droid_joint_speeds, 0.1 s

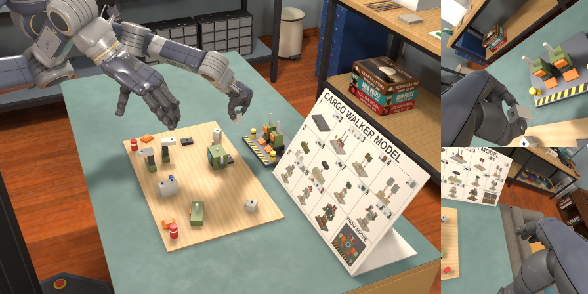R joints -66 83 51 102 -71 -97 -26, 483 -61 411, 0 0 -100, 100 0 0, 96, tips 15 -12 123, 21 106 124, 4 106 125, -13 107 122, -28 104 102. L joints 50 64 -83 70 25 -86 72, 564 424 130, -15 10 -98, -58 -82 1, 8, tips 15 -29 124, 15 -61 125, 7 -44 63, -10 -41 56, -22 -41 51. Torso joints 698. Base. Camera 827 -809 914, -20 78 -59, 97 25 -1

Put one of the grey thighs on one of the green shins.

[0.00, 0.00, 0.00, 0.00, 0.00, 0.00, 0.00, 0.00, 0.000, 0.000, 0.000, 0.000, 0.000, 0.000, 0.000, 0.000, 0.000, 0.000, 0.000, 0.000, 0.000, 0.000, 0.000, -0.34, 0.37, 0.20, -0.88, 0.41, 0.75, -0.97, 1.00, 0.000, 0.000, 0.000, 0.000, 0.000, 0.000, 0.000, 0.000, 0.000, 0.000, 0.000, 0.000, 0.000, 0.000, 0.000, -0.001, 0.000, 0.000, 0.00]
